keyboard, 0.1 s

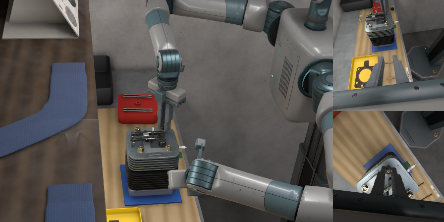R 66 1160 1539, 0 100 0, 78 0 -63, 16. L 117 1068 1163, -11 71 70, 99 0 15, 24. Base. Camera 1394, 4 58 81, 100 -6 0

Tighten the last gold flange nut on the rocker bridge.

R> e12 x16
